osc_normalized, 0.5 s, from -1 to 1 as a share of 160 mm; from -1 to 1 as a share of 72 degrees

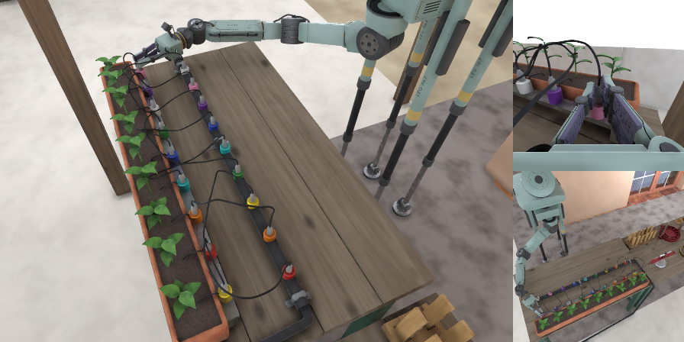R 932 -334 111, 93 36 -3, 36 -93 2, 11. Base. Camera 1014 801 841, -26 -57 -78, -91 41 0

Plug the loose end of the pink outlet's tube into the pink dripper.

[0.000, 0.000, 0.009, -0.001, -0.001, -0.002, 0.56, 0.000, 0.000, 0.000]
